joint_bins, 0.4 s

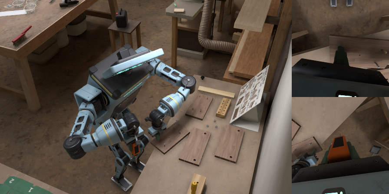R joints 122 61 -79 125 101 -101 -100, 402 -270 1017, 0 0 -100, -26 -96 0, 42. L joints 110 9 -102 107 80 -80 85, 372 -27 828, 1 0 -100, 26 97 0, 0. Torso joints 406. Base. Camera 1139 -950 2312, -50 54 -68, 77 64 -5

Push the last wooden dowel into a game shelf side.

128 128 128 129 128 128 129 74 136 133 143 120 159 120 124 49 128 128 128 128
